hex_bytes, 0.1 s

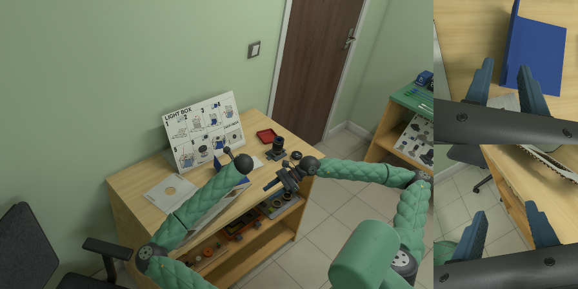R 279 1173 1050, -78 57 -27, -32 0 95, 46. L 100 1175 1177, -26 78 57, 91 0 41, 30. Base. Camera 1285, 3 65 76, 100 -5 0

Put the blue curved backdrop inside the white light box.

80080080080080080094182F8048768067B37FBBA0800800800
